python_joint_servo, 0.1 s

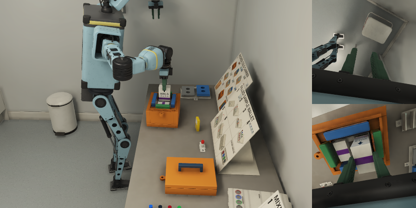R joints 86 88 -80 131 -92 89 60, 297 -400 191, 0 0 -100, 31 95 0, 38. L joints -18 120 32 97 116 -88 108, 413 443 356, 1 0 -100, 100 -6 1, 32. Torso joints 510. Base. Camera -41 -1970 1036, 15 84 -51, 98 -19 -2
right.servo_j([1.509, 1.541, -1.389, 2.279, -1.603, 1.545, 1.053])
right.gripper.move(0.038)
left.servo_j([-0.309, 2.094, 0.559, 1.697, 2.027, -1.531, 1.888])
left.gripper.move(0.032)
torso.move(0.510)
base.move(0.000, 0.000, 0.000)

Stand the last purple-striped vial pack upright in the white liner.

right.servo_j([1.483, 1.539, -1.406, 2.276, -1.630, 1.515, 1.054])
right.gripper.move(0.036)
